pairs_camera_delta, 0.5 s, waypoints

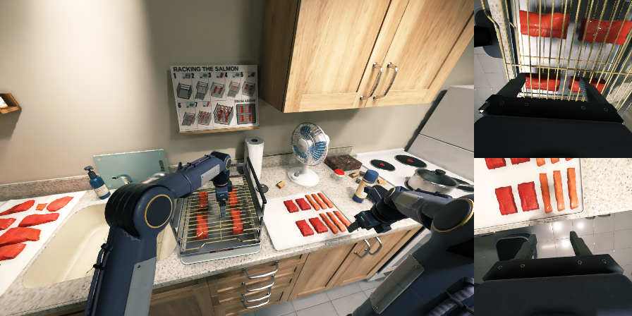R 489 280 632, -3 68 73, 99 -7 11, 68. L -65 201 704, -1 84 54, -15 -53 83, 110. Base. Head -8 32. Camera 888, 0 -85 -53

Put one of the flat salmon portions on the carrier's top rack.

R: position x=+0 y=+0 z=+0 rotation rx=+0.2 ry=+0.0 rz=+0.0 | L: position x=+0 y=-5 z=-3 rotation rx=-0.1 ry=+0.2 rz=-0.2 | base forward=+0 left=+0 turn_left=+0.0
